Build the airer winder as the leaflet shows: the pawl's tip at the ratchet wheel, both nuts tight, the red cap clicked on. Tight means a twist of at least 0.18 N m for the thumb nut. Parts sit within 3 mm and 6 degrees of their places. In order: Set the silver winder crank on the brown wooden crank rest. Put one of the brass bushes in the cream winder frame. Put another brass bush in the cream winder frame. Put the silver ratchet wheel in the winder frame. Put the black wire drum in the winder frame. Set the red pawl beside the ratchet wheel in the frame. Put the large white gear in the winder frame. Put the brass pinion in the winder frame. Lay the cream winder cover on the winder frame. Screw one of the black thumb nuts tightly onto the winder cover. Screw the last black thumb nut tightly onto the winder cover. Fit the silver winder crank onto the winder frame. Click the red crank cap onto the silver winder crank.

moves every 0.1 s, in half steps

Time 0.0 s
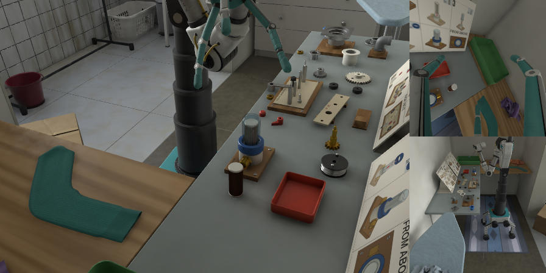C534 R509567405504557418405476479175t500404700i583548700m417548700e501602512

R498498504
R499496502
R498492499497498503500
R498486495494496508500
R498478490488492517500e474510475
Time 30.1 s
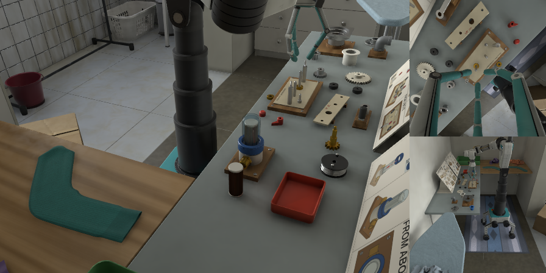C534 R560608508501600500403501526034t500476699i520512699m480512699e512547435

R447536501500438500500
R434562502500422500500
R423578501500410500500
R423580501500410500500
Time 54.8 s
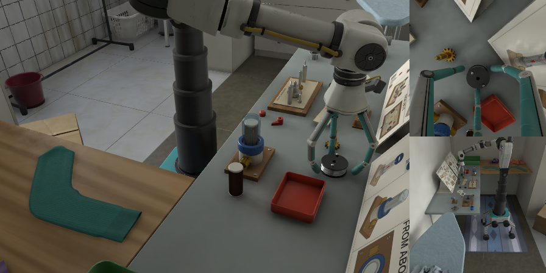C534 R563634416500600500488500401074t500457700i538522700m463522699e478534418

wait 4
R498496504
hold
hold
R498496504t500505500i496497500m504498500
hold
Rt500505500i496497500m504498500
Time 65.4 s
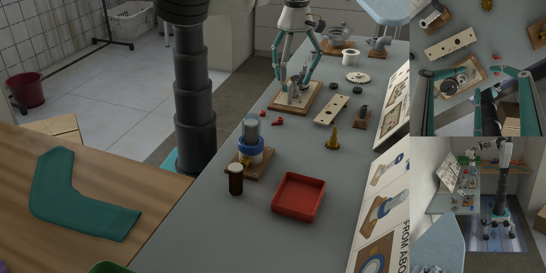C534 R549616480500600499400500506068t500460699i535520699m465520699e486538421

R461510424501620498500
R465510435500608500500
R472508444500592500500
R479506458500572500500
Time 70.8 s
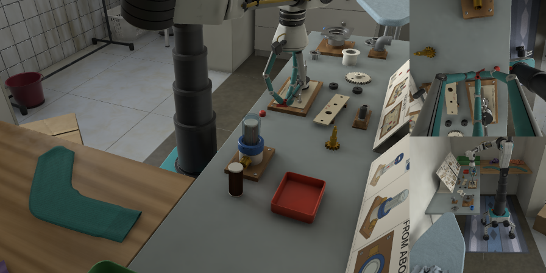C534 R546621471500600500459500591010t500488699i510506699m490506699e473538419

R549418567499592502500
R549420567500592500500e578506516
R543430562500586500500
R538442553500574500500
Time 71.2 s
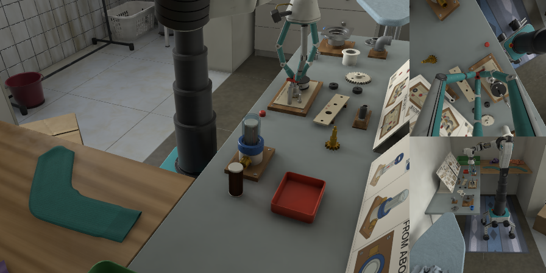C534 R554608481500600500508500600010t500488699i510506699m490506699e486540422

R531464544500560500500
R524486535500546500500
R516514524500532500500
R509538515500520500500
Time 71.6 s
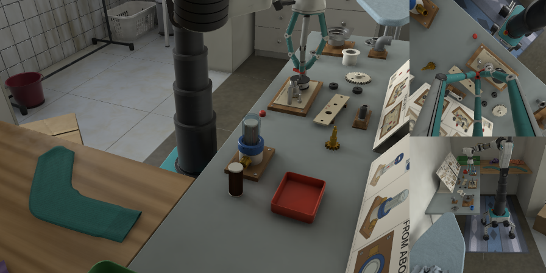C534 R558607486500600500533500594010t500488699i510506699m490506699e494542424

R503556508m513491494
R500562504
R498556504
R498544504
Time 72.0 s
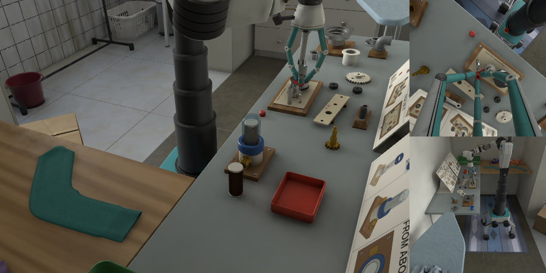C534 R558617486499600500535500594010t500488699i510506699m490505699e494546426

R499528502
hold
R499504502
hold
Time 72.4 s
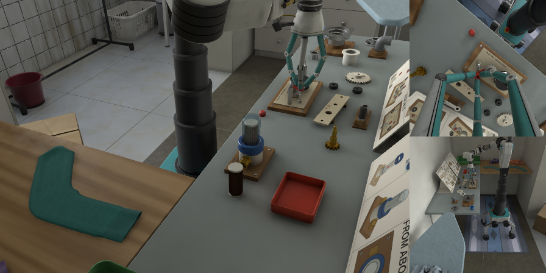C534 R558619486500600500535500594010t500488699i510506699m490505699e493548426

hold
R498506506498506499500i487492494m514493494
R499516508498510499500
R499522508
R499522506
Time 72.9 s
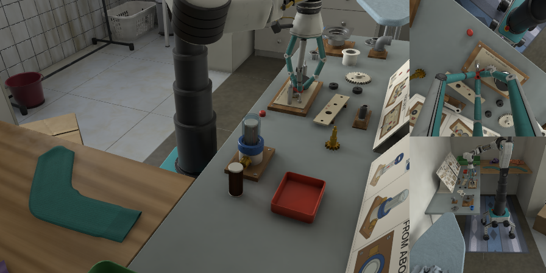C534 R558622487500600500539500592010t500488699i510505699m490506699e493549427

R498522504
R498524504
R498524504
R499522502
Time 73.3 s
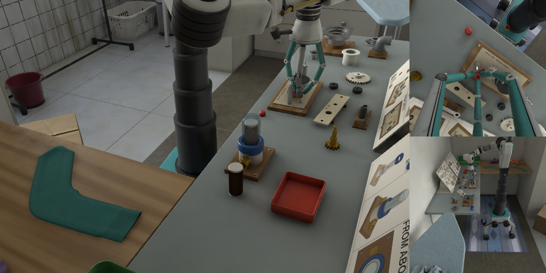C534 R558626487500600500539500592010t500488699i510505699m490506699e493551427

R499514502i486493495m513491495
hold
hold
hold
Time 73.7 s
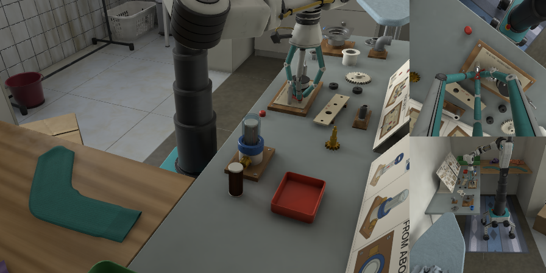C534 R558628487500600500539500592010t500488699i510506699m490505699e493551428

R498498504t500508497i490494496m510494496
R498496504t500503499i497498499m504498499
R498494504t500499500i501500500m499500500
R498492504t500499500i501501500m499501500
R498482504t500498500i502501500m499501500
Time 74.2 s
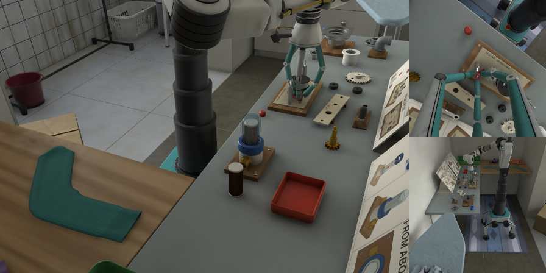C534 R558627487500600500539500592014t500486699i511506699m488506700e493551427

R498470504t500498500i502501500m499501500
R502452505t500494500i505503500m495503500
R508440508t500491500i509505500m491505500e514474493
R521442516500496500500m492505500
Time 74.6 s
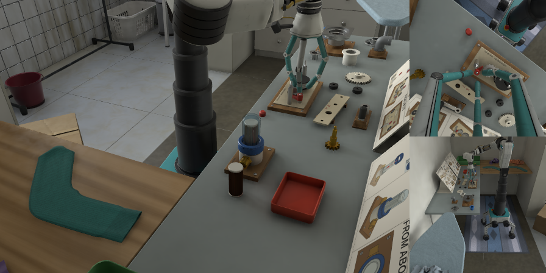C534 R559620487500600500539500592030t500478699i518510699m481510700e494549427

R534454528500492500500
R552476542500488500500
R568494554500484500500
R589510567500480500500
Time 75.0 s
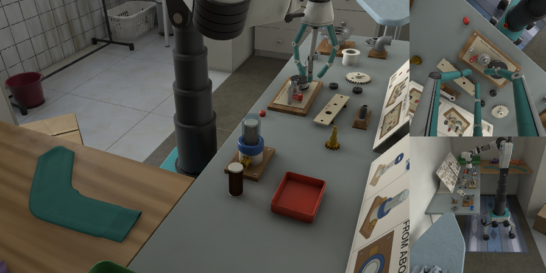C534 R567616493500600500533500594036t500476699i521512699m478512700e503548430

R602518577500476500500
R613522586498474499500
R618522590498472499500
R620524591499472497500
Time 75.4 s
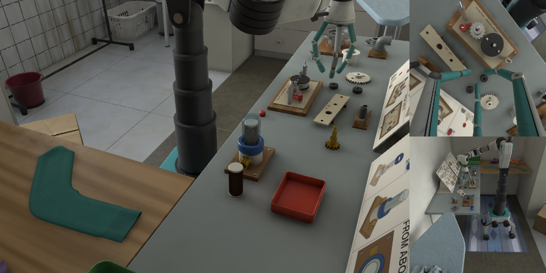C534 R586620507499600500519501598036t500476699i521512699m478512700e521551443

R618522590501472498500
R610522583501474498500
R600518576501478498500
R583516564499480497500
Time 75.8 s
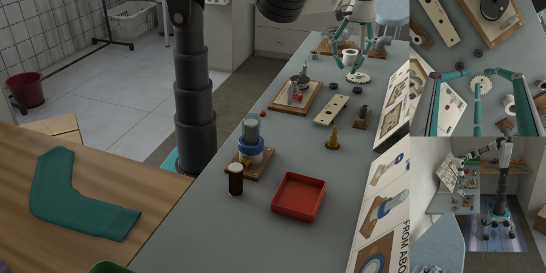C534 R604624519499600500505500600036t500476699i521512699m478512700e536551459

R568512554499484497500
R550510541499488497500
R536506529499492497500
R519502517
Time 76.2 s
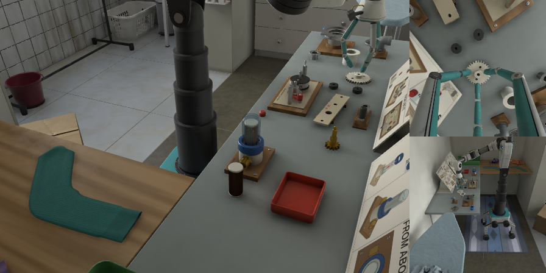C534 R612626526499600499498501600036t500476699i521512699m478512700e543550469

hold
hold
hold
R499510502503500499500
R499520502
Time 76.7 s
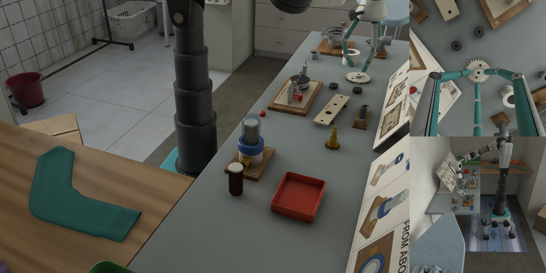C534 R613626526500600499497501600036t500476699i521512699m478512700e544550470

R499532502
R498534504
R498532504
R498524504
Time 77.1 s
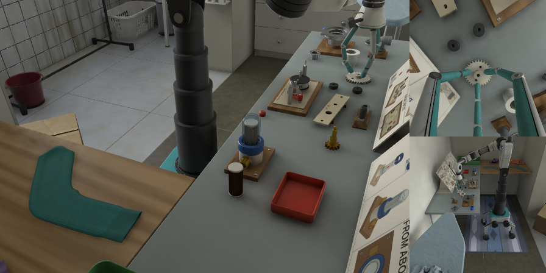C534 R613632526500600500497500600036t500476699i521512699m478512700e543553471

R498514504
hold
hold
Rt500499500i500501500
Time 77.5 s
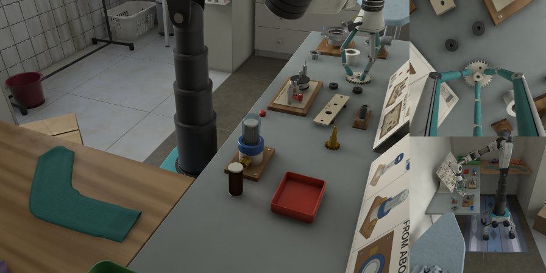C534 R613634526500600500497500600037t500475699i521513699m478512699e543554471

hold
Rm500501500
Rt500505500i496497500m505498500
Rt500511500i491494500m510495500
Rt500500501i499499500m502499500
Rt500508497i489494496m512493496
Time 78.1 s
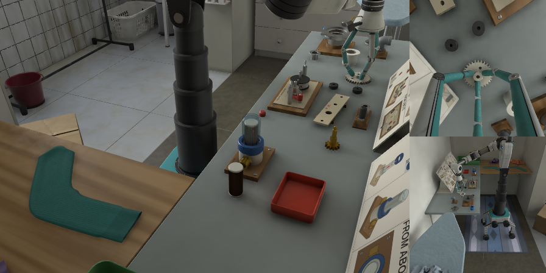C534 R613634526500600500497500600025t500481699i516509699m484509699e543554471

Rt500519492i476486489m524486489
Rt500524491i471483487m529483487
R499494502t500521493i473484488
R497486501
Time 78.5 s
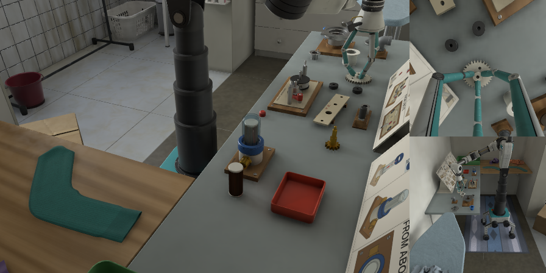C534 R613633526500600500497500600017t500484697i513507698m488507698e543554471

R494472499500498500500
R486458496500494500500
R473448493500486500500
R453442484500478500500
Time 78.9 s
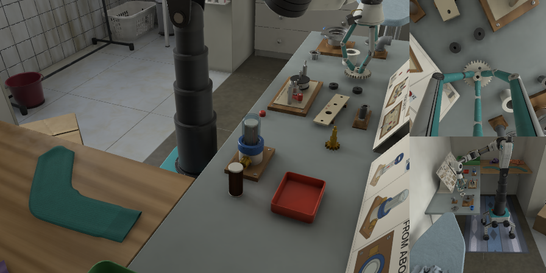C534 R611627525500600501493500600017t500484697i513508698m488507698e542552469

R430440476500468500500
R410438467500458500500
R392434462499450502500
R379432456499442502500t500523492i469483486m531483485
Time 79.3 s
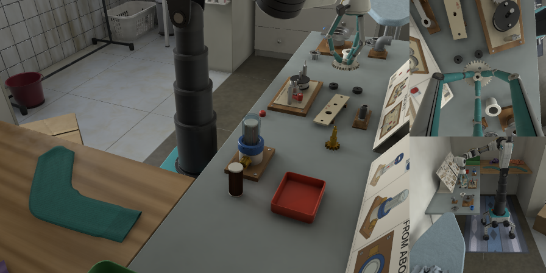C534 R596617520501600501470500595017t500484697i513508698m488507698e536548457

R373430456499440502500t500526490i465481483m534481482
R375432457499442502500t500529489i462478480m538478480
R384438461499446502500
R398444464499452502500
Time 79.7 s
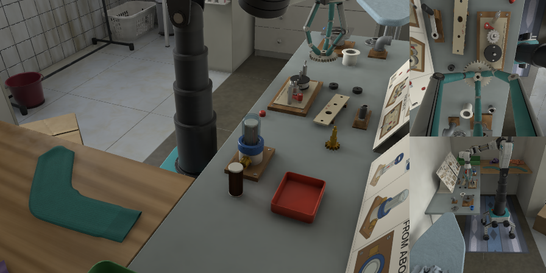C534 R577607513501600501441500581016t500485697i513508698m488507698e525543443

R412456471499458502500m538478479
R428468475499464502500
R443486482499472502500t500525490i465480482m534480482
R457508488499480502500t500519494i472485488m526484488
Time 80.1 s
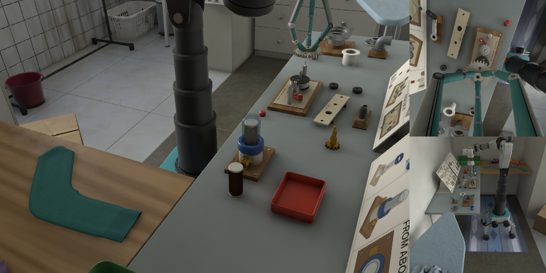C534 R565602508501600500427500568017t500485697i513508698m488508698e517540435

R471528492499486502500
R484544497m527484487
R491548500499496502500
R495542502
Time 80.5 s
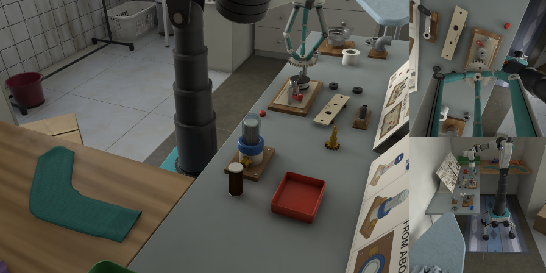C534 R562609507500600500424500564017t500484698i513508698m488507698e514542434

R499528502
hold
hold
R499500502
hold
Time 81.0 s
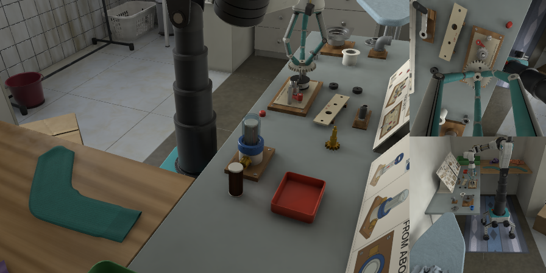C534 R562612507500600500424500564017t500484698i513508698m488507698e513544434

Ri473484487m528486487
R498500504
R498508504502500501500
R498516506
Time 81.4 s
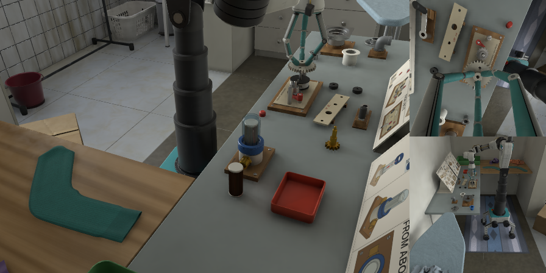C534 R562613508500600500424500564017t500484698i513508698m488508698e513544434

R497520503
R498520504502500501500
R498522504
R498524504
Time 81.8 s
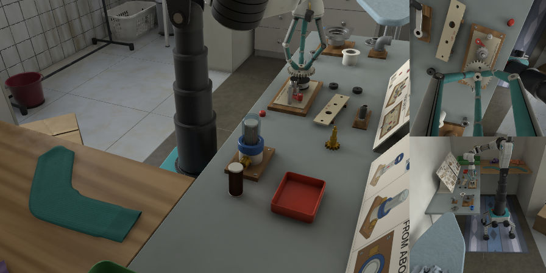C534 R562616508499600502424498565017t500484698i513508698m488508698e512546434

R498524504
R499522502
R499520502
R499516502
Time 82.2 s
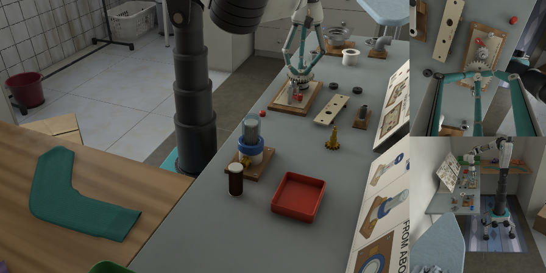C534 R562620508499600502424498564017t500485698i513508698m488508698e511548434

R499510502e495498496
R498504504
hold
hold
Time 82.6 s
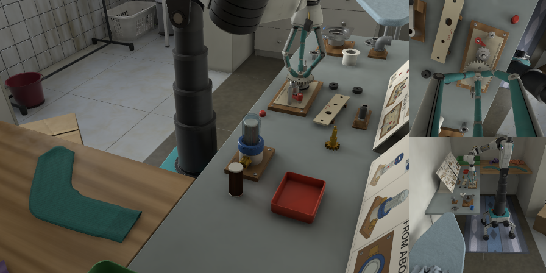C534 R562622508499600502424498565017t500485698i513508698m488508698e511548434

hold
Rt500510497i485492494m514492494
R499498502t500501500i500500501m500500501
R499496502t500499500i501500500m499500500
R499494502t500499500i501501500m499501500
R499482502t500498499i501501499m499501499
R499470497t500498500i502501500m498501500
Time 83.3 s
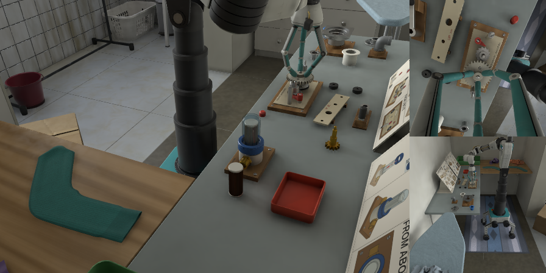C534 R562620508499600502424498564023t500482698i516509698m486509698e511547434

R500456485t500497500i502501500m498501500
R501454468t500498501i503501501m496502501
R505462443t500498501i503502501m496502501
R507478418t500498501
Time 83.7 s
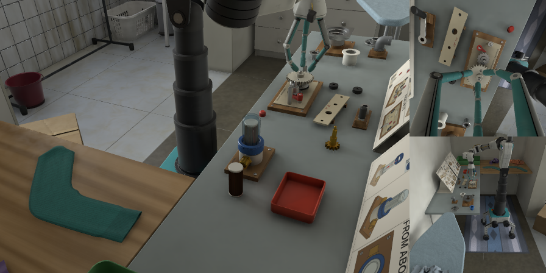C534 R563614502499600502424498565030t500479699i519511699m482511699e509544432

R510490391498500499500i502501500m498501500
R513498370t500498500
R512502357m499500500
R513504349
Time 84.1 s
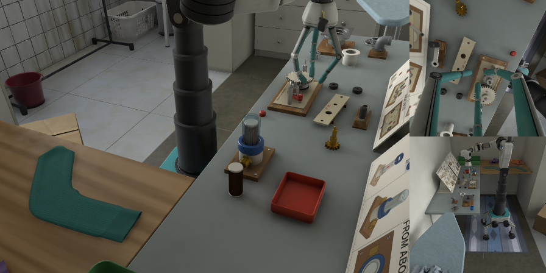C534 R565614481499600501424499564034t500477699i520512699m480512699e498539425

R512504346498500499500
R512502346
R513502355e446470479
R512502368e457474484
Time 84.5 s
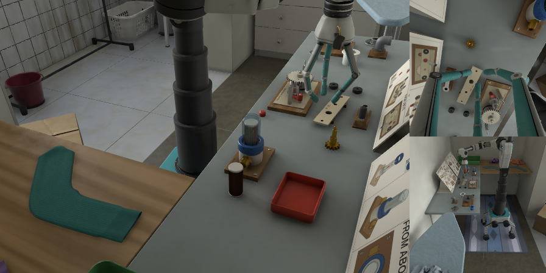C534 R567615456499600501424499564034t500476699i520512699m480512699e487535420

R510502387496500498500e470480489
R508500407e473492493
R505500433e480498496
R503498453e488498497
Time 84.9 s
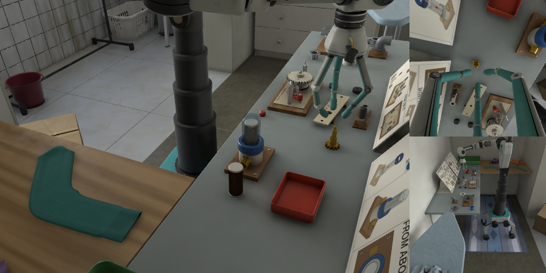C534 R568616441500600500424500564034t500476699i520512699m480512699e482533419

R502498475
hold
hold
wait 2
R499502502i499500500m501499500
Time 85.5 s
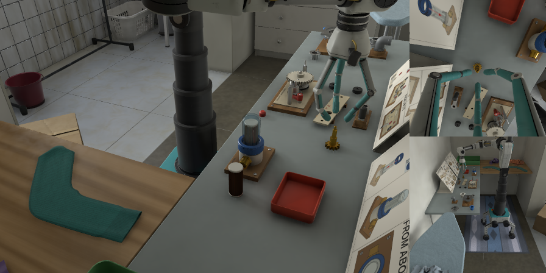C534 R568616438500600500424500564034t500476699i520512699m480512699e482533419

R499508502t500507498i491495497m509494497
R500512500t500501500i499499500m501499500
R500514500t500505499i494496498m506497498
R500514500t500498502i504502502m496503502
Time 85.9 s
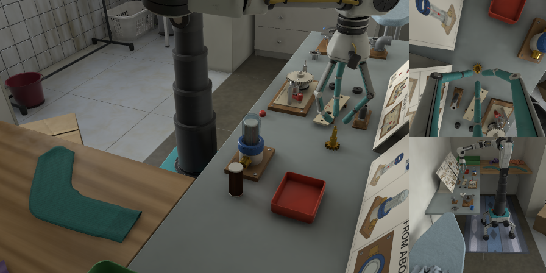C534 R568617438500600500424500564025t500480698i516509698m484509698e482533419

R500514500t500499501
R502514501
R501516503
R501526503
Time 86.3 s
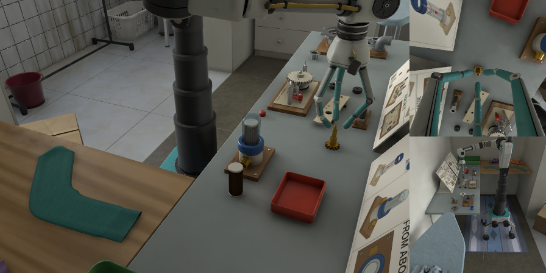C534 R569620437500600500424500565030t500479699i519510699m482511700e482534419

R499538502
R497550501
R497556501
R498550504
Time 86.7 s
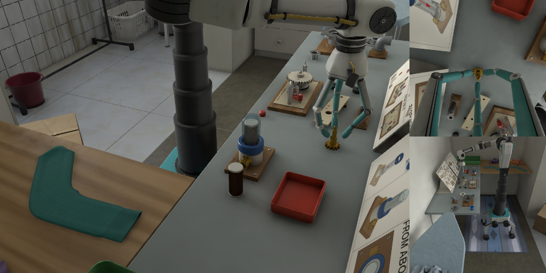C534 R569628437500600500424500564030t500479699i519510700m482511700e483537420

R498540504
R499522502
R499510502
hold
